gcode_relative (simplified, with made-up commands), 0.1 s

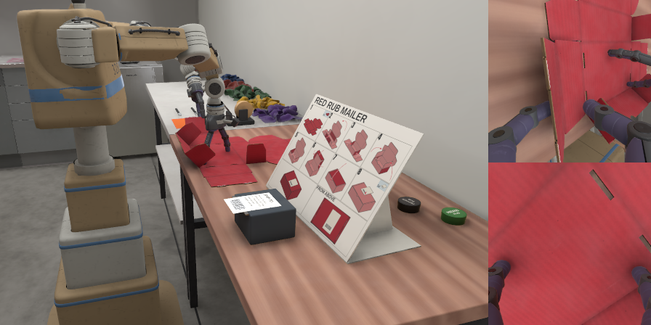R 405 -31 15, 1 1 -100, -72 -69 -1, 126, tips 0 -73 146, 0 77 145. L 412 231 80, 6 -67 -74, -7 -74 66, 30, tips 0 23 146, 0 -24 147. Base. Camera 95 -1381 502, 27 90 -35, 96 -29 0

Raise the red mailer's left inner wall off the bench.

T1 G91 G1 X0.0 Y0.0 Z0.0 A0.0 B0.0 C0.0 S118.5
T1 M100 (index) 0.0 -1.0 0.0
T2 G91 G1 X0.1 Y-12.6 Z14.7 A0.0 B0.0 C0.0 S28.3
